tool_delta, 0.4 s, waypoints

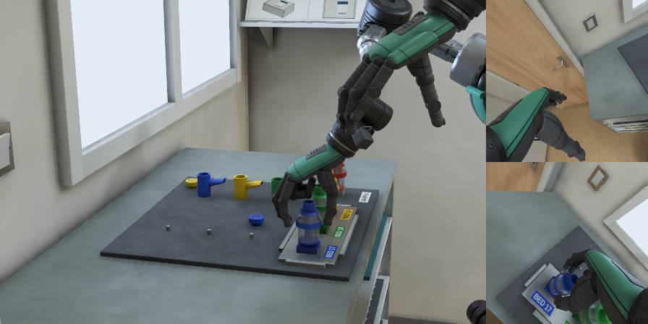R 108 473 1266, 0 100 1, -100 0 6, 55, tips 16 12 124, 24 82 125, 7 82 125, -10 40 66, -22 39 60. L 184 217 926, 1 100 0, 99 -1 11, 96, tips 15 12 123, 21 -106 124, 4 -106 125, -13 -107 122, -28 -104 102. Base. Camera 553, 0 28 96, 100 2 0

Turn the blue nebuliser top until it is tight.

R498499501499500414490t499505500i500495500m500495501r500500499l500500500 L500500500500499501500 B500500500
